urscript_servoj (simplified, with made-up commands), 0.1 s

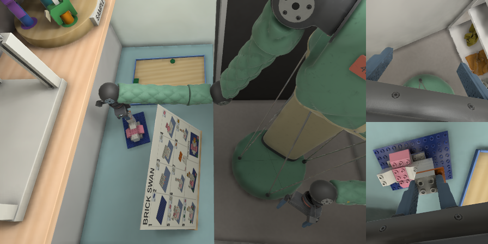R joints 3 14 45 99 8 -111 -8, 474 -737 129, 0 0 -100, -57 -82 0, 30. L joints -17 36 -46 121 -16 -66 61, 362 144 -12, 50 0 -86, 0 -100 0, 110. Torso joints 915. Base. Camera 595 -147 1049, -26 -33 -91, -62 77 -11
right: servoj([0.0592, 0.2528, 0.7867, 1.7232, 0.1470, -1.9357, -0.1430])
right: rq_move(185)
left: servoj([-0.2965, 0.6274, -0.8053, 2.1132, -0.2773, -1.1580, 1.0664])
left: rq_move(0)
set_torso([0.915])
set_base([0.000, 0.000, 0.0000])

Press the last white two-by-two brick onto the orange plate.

right: servoj([0.0604, 0.2543, 0.7879, 1.7270, 0.1491, -1.9427, -0.1433])
right: rq_move(252)
left: servoj([-0.2973, 0.6277, -0.8053, 2.1135, -0.2783, -1.1575, 1.0670])
set_base([0.000, 0.000, -0.0006])
